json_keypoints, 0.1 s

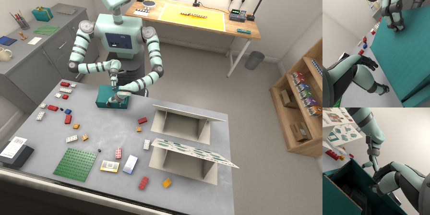R 445 11 911, 64 6 -77, 76 7 64, 4, tips 13 29 103, 18 45 102, 5 47 105. L 561 29 866, 0 0 -100, -7 100 0, 56, tips 13 -5 104, 18 -74 105, 3 -74 105. Base. Camera 1157 333 1741, -57 3 -82, -5 100 7
{"right": {"points": [367.8, 4.0, 1003.4, 435.4, 10.0, 903.7, 453.8, 11.6, 919.1], "thumb": [12.8, 29.5, 103.4], "index": [18.1, 45.1, 101.8], "middle": [5.0, 47.2, 105.2]}, "left": {"points": [560.8, 28.4, 985.8, 558.3, 66.6, 865.8, 563.8, -9.6, 865.8], "thumb": [12.9, -4.9, 104.5], "index": [17.6, -73.9, 105.4], "middle": [3.4, -73.9, 105.2]}, "base": [0.0, 0.0, 0.000]}

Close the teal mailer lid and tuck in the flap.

{"right": {"points": [369.5, 3.7, 1002.4, 436.3, 9.8, 902.4, 451.9, 11.2, 914.9], "thumb": [14.8, 41.8, 98.3], "index": [17.4, 45.0, 102.0], "middle": [4.6, 41.5, 102.1]}, "left": {"points": [561.1, 28.5, 985.5, 558.5, 66.8, 865.6, 564.1, -9.6, 865.5], "thumb": [12.6, -4.8, 104.4], "index": [17.5, -73.8, 105.4], "middle": [3.5, -74.0, 105.7]}, "base": [0.1, 0.0, 0.000]}
